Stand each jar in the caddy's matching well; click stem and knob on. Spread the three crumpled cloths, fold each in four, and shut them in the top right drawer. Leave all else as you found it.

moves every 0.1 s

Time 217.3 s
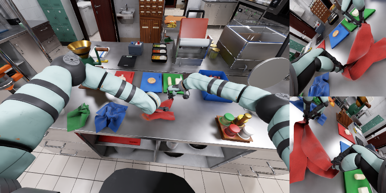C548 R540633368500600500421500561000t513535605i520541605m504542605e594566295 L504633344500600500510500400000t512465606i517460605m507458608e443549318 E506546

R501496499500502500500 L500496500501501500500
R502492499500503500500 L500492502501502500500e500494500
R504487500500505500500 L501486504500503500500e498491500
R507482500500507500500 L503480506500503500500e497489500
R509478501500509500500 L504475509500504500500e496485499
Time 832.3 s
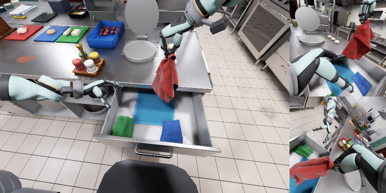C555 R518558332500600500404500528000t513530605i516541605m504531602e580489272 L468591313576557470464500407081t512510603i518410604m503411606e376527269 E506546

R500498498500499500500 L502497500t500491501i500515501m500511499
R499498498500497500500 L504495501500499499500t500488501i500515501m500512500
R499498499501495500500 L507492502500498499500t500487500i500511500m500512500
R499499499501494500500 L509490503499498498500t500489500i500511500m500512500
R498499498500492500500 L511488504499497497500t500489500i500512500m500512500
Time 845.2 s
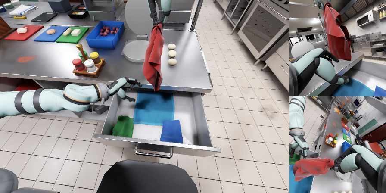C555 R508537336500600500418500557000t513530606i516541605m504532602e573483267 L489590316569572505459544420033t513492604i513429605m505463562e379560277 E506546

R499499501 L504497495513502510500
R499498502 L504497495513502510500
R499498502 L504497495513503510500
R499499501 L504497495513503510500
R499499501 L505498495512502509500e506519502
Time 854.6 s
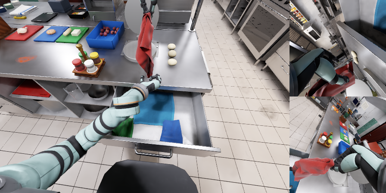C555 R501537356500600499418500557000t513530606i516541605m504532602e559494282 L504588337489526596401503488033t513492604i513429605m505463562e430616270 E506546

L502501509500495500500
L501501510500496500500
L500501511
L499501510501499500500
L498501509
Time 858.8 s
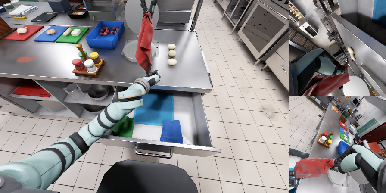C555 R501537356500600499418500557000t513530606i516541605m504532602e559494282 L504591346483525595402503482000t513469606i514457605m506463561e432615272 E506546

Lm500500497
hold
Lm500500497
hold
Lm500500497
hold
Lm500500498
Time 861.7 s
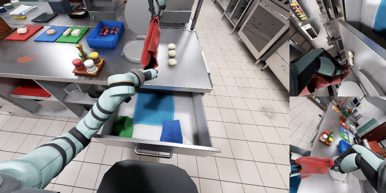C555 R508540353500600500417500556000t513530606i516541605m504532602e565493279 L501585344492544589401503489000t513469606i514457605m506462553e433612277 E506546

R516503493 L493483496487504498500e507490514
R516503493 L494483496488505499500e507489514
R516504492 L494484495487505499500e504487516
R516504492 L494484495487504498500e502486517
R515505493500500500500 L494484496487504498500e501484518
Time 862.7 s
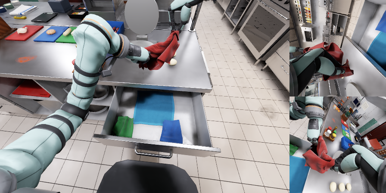C555 R524547346500600500417500556000t513530606i516541605m504532602e581491273 L495570339504582557400504501000t513469606i514457605m506462553e433593296 E506546

R511509490 L496485497487502501500
R510510490 L496486497487501501500e494475514
R509510490 L496486497486501502500e495476512
R509510490 L496486497486502502500
R508511490 L496486497487502501500
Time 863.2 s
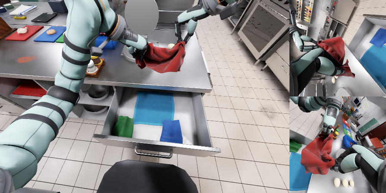C555 R530554341500600500417500556000t513530606i516541605m504532602e587492270 L493564338503594534400502503000t513469606i514457605m506462553e428578304 E506546

R508511490 L496486497487501501500
R508511490 L496486497486501501500
R508511490 L496486497486502501500
R508510490 L496486497487502501500
R508509491 L496487497488501501500
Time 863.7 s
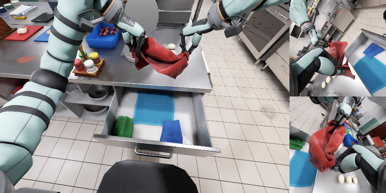C555 R534561337500600500417500556000t513530606i516541605m504532602e592493267 L491557336501600510400501505000t513469606i514457605m506462553e424565307 E506546

R507508492 L497489497490501501500
R504505494 L497492498493501501500
R502502496 L498495499496500500500
R501500497
hold
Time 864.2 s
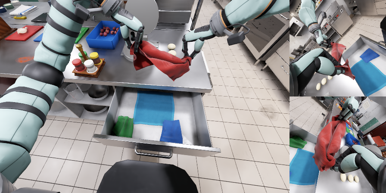C555 R536563335500600500417500556000t513530606i516541605m504532602e595494266 L490555335500600500400500506000t513469606i514457605m506462553e423559308 E506546

hold
L500498498
hold
R499499499
hold
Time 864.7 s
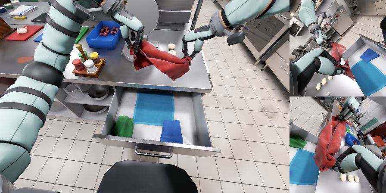C555 R536563335500600500417500556000t513530606i516541605m504532602e595494266 L490554335500600500400500506000t513469606i514457605m506462553e423559308 E506546

R499498499
hold
hold
hold
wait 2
R499500499t501521492i501488495m500501501
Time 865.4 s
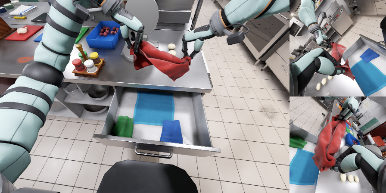C555 R536563335500600500417500556000t513530606i516541605m504532602e594493266 L490554335500600500400500506000t513469606i514457605m506462553e423559308 E506546

R498502499t500506497i501501500m500512504
R497504499t500486500i502521502m501528505
R496506499t500476499i503531501m500538505
R496507498501501500500t500475500i502529499m499528501
R497506498t500485499m499518498
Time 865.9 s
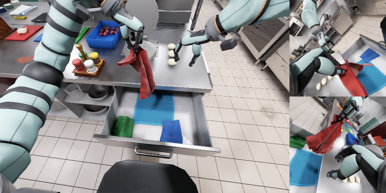C555 R534567335500600501418499557047t513509605i517570606m504567606e593494268 L490554335500600500400500506000t513469606i514457605m506462553e423559308 E506546

R497504499i501506499
R498503499
hold
hold
hold
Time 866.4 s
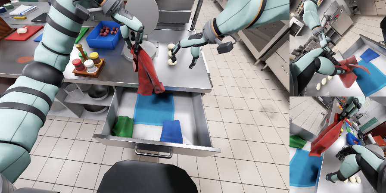C555 R534568335500600501418499557055t513506604i518573606m504573605e593494269 L490554335500600500400500506000t513469606i514457605m506462553e423559308 E506546

hold
hold
hold
hold
hold
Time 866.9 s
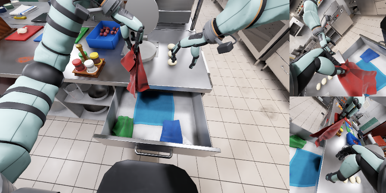C555 R534568335500600501418499557055t513506604i518573606m504573605e593494269 L490554335500600500400500506000t513469606i514457605m506462553e423559308 E506546

hold
hold
hold
hold
hold
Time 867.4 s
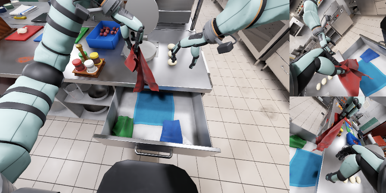C555 R534568335500600501418499557055t513506604i518573606m504573605e593494269 L490554335500600500400500506000t513469606i514457605m506462553e423559308 E506546

hold
hold
hold
hold
hold
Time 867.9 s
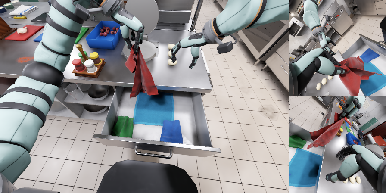C555 R534568335500600501418499557055t513506604i518573606m504573605e593494269 L490554335500600500400500506000t513469606i514457605m506462553e423559308 E506546

hold
hold
hold
hold
hold
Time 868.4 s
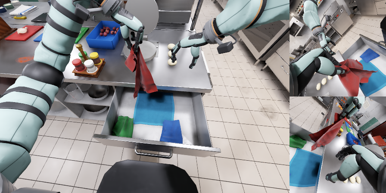C555 R534568335500600501418499557055t513506604i518573606m504573605e593494269 L490554335500600500400500506000t513469606i514457605m506462553e423559308 E506546

hold
hold
hold
hold
hold
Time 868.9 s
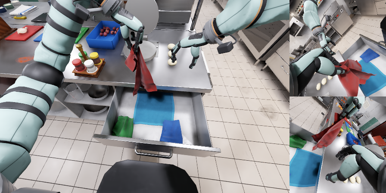C555 R534568335500600501418499557055t513506604i518573606m504573605e593494269 L490554335500600500400500506000t513469606i514457605m506462553e423559308 E506546

hold
hold
hold
hold
hold
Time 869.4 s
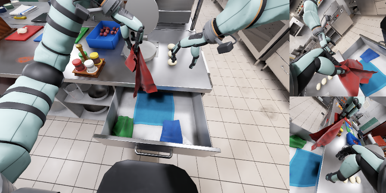C555 R534568335500600501418499557055t513506604i518573606m504573605e593494269 L490554335500600500400500506000t513469606i514457605m506462553e423559308 E506546

hold
hold
hold
hold
hold
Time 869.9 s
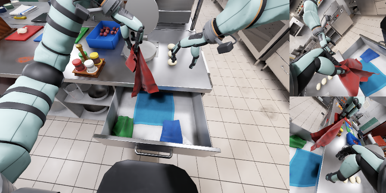C555 R534568335500600501418499557055t513506604i518573606m504573605e593494269 L490554335500600500400500506000t513469606i514457605m506462553e423559308 E506546

hold
hold
hold
hold
hold
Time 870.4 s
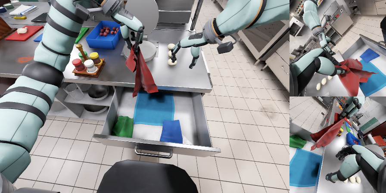C555 R534568335500600501418499557055t513506604i518573606m504573605e593494269 L490554335500600500400500506000t513469606i514457605m506462553e423559308 E506546

hold
hold
hold
hold
hold
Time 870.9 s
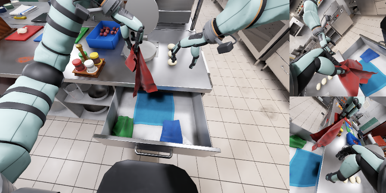C555 R534568335500600501418499557055t513506604i518573606m504573605e593494269 L490554335500600500400500506000t513469606i514457605m506462553e423559308 E506546

hold
hold
hold
hold
hold
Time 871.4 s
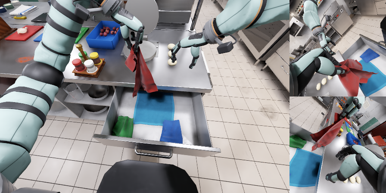C555 R534568335500600501418499557055t513506604i518573606m504573605e593494269 L490554335500600500400500506000t513469606i514457605m506462553e423559308 E506546

hold
hold
L499498499499499500500
L499498499498497500500
L499498498497495499500e501503500
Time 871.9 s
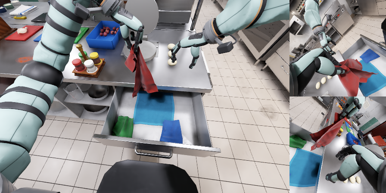C555 R534568335500600501418499557055t513506604i518573606m504573605e593494269 L490554335500600498400500504000t513469606i514457605m506462553e423559308 E506546

L498497498495493498500
L497497498493490498500
L497497498493489498500
L497497498493489497500
L497497498492488497500
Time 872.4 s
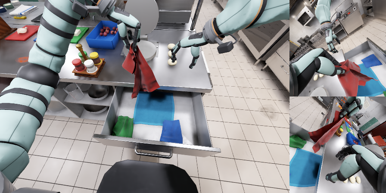C555 R534568335500600501418499557055t513506604i518573606m504573605e593494269 L489553334507599486402504483000t513469606i514457605m506462553e420560307 E506546

L497497498492488497500
L497497498493489498500
L497497497493489498500e496504498
L498497497492489497500
L497496498492489497500
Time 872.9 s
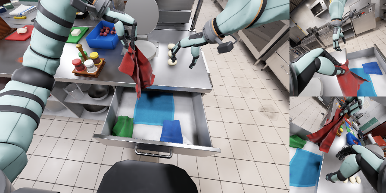C555 R534568335500600501418499557055t513506604i518573606m504573605e593494269 L487552333516595473408505462000t513469606i514457605m506462553e416561306 E506546

L497496498493488498500
L497497497493488498500
L497498497492489497500
L497497498492489497500
L497497498493489497500
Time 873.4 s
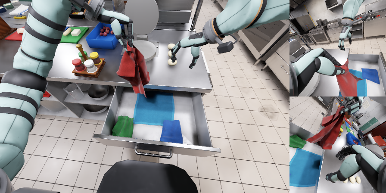C555 R534568335500600501418499557055t513506604i518573606m504573605e593494269 L486551332527590465419502442000t513469606i514457605m506462553e411561304 E506546

L497497497493489496500
L496498497493489495500
L496498497494489493500e493512494
L496498497495490492500e494515493
L497499497495490492500
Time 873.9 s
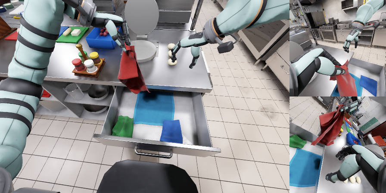C555 R534568335500600501418499557055t513506604i518573606m504573605e593494269 L485550331543582462431503428000t513469606i514457605m506462553e406566300 E506546

L497499497496490492500
L497499497496490491500
L497499497495490491500
L497498496495491491500
L497498496496491491500
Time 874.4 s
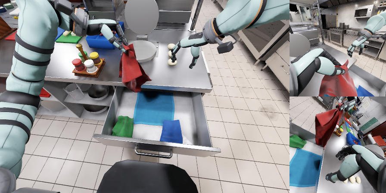C555 R534568335500600501418499557055t513506604i518573606m504573605e593494269 L484550330564568466448506414000t513469606i514457605m506462553e401573295 E506546

L497499497496490491500
L497499497495490491500e498517490
L498499496495490491500
L498499496496490492500
L498499496496491492500
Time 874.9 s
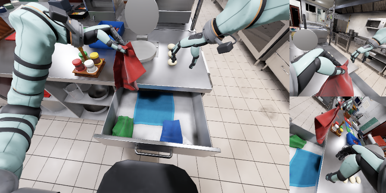C555 R534568335500600501418499557055t513506604i518573606m504573605e593494269 L483550329580554475467505406000t513469606i514457605m506462553e398581289 E506546

L498499496495491491500
L497499497495490491500
L497500497496490492500
L498499496496491492500
L499499496497493493500
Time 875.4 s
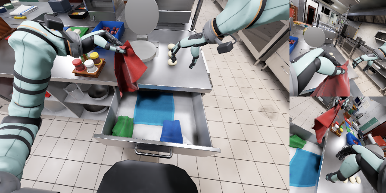C555 R534568335500600501418499557055t513506604i518573606m504573605e593494269 L481550329591538486485501401000t513469606i514457605m506462553e397588283 E506546

L500499497498495495500e504510496
L500499498499497497500
L500499499499498499500
hold
hold
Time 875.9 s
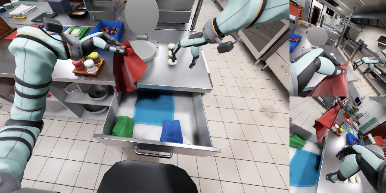C555 R534568335500600501418499557055t513506604i518573606m504573605e593494269 L481550328593535490489499401000t513469606i514457605m506462553e397590281 E506546

hold
hold
hold
hold
hold
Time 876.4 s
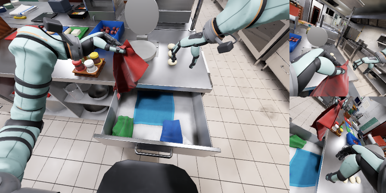C555 R534568335500600501418499557055t513506604i518573606m504573605e593494269 L481550328593535490489500401000t513469606i514457605m506462553e397590281 E506546

hold
hold
hold
hold
hold
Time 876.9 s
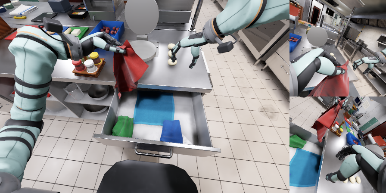C555 R534568335500600501418499557055t513506604i518573606m504573605e593494269 L481550328593535490489500401000t513469606i514457605m506462553e397590281 E506546

hold
hold
hold
hold
hold
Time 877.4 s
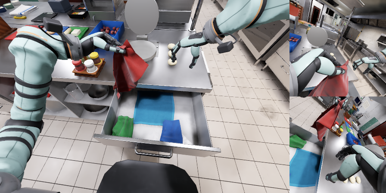C555 R534568335500600501418499557055t513506604i518573606m504573605e593494269 L481550328593535490489500401000t513469606i514457605m506462553e397590281 E506546

hold
hold
hold
hold
hold
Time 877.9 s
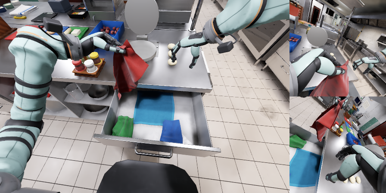C555 R534568335500600501418499557055t513506604i518573606m504573605e593494269 L481550328593535490489500401000t513469606i514457605m506462553e397590281 E506546

hold
hold
hold
hold
hold
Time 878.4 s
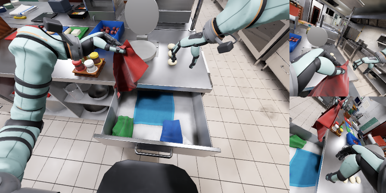C555 R534568335500600501418499557055t513506604i518573606m504573605e593494269 L481550328593535490489500401000t513469606i514457605m506462553e397590281 E506546

hold
hold
hold
hold
hold
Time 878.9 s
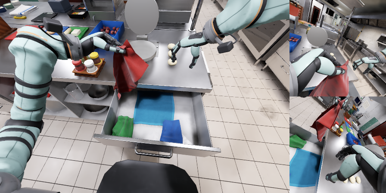C555 R534568335500600501418499557055t513506604i518573606m504573605e593494269 L481550328593535490489500401000t513469606i514457605m506462553e397590281 E506546

hold
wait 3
Rt500497500i499504500m500492498
Rt500492500i497509500m500478489
Rt500487500i496513499m501466470
Rt500487499i496512498m501473464
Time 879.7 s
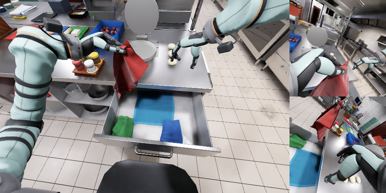C555 R534568335500600501418499557056t513498605i515582606m504550593e593494269 L481550328593535490489500401000t513469606i514457605m506462553e397590281 E506546

hold
Rt500496499
Rm500499494
Rm500500496
R500498499499500500500t500504501i500496501
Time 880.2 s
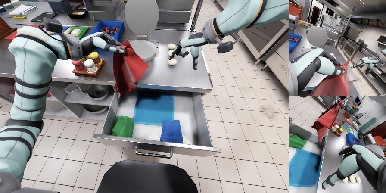C555 R534568335500600501418499557061t513490603i513589604m505537564e593494269 L481550328593535490489500401000t513469606i514457605m506462553e397590281 E506546

R500498499498501501500t500510501i500490501
R499498499497502503500t500511501i500489501 L500498499
R499498500494503505500t500513500i500487500
R498497501492505506500t500511500i500487500
R498498501490506507500t500511500i500487500
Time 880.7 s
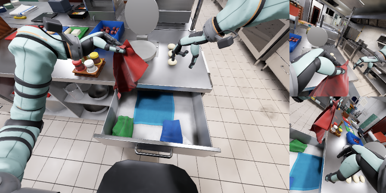C555 R533568335495600493420500560040t513504605i513574605m505537563e594496271 L481550328593535490489500401000t513469606i514457605m506462553e397590281 E506546

R498497501489506508500i500496500
R498497501489506508500t500505500i500496500m500500499
R498498501489506508500t500498500i500499500
R497498501488506509500t500502500i500495500
R497497501488506509500t500504500
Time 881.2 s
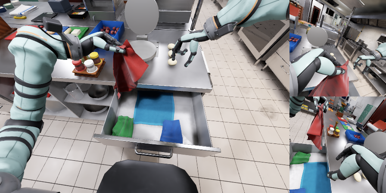C555 R531567336476593472428502569027t513511605i513565605m505537562e595502274 L481550328593535490489500401000t513469606i514457605m506462553e397590281 E506546

R498497501489507508500m500500501
R498498501489507508500t500501500i500499500
R497498500489506508500t500505499i500495499m500500499
R497498500489506508500t500501500i499500500m501500500
R498498501489506509500t500505499i500496499m500500499
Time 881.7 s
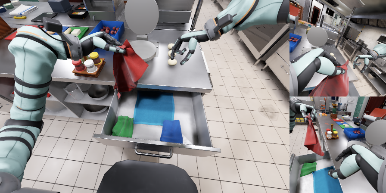C555 R529566336460582458435507576019t513517604i513560605m505537562e596507277 L481550328593535490489500401000t513469606i514457605m506462553e397590281 E506546

R498499501489506509500t499500500i500502500m500500501
R498498501489507508500t500499500
R498498500488507508500i500502501
R497498500488506508500t500499500
R497498500489506508500
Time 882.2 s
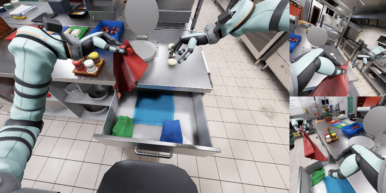C555 R527565337443564448443515581020t513517604i513562605m505537562e597512280 L481550328593535490489500401000t513469606i514457605m506462553e397590281 E506546

R497499500489507508500
R497499500489507509500
R497499499489506509500
R495498498489506508500
R491499496489506508500
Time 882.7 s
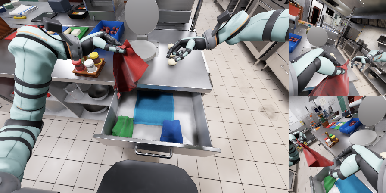C555 R524564337427539444451525583020t513517604i513562605m505537562e599516281 L481550328593535490489500401000t513469606i514457605m506462553e397590281 E506546

R488500494488506508500
R485500493488507508500
R483500492489507508500
R483501491489506508500
R483500491489506508500
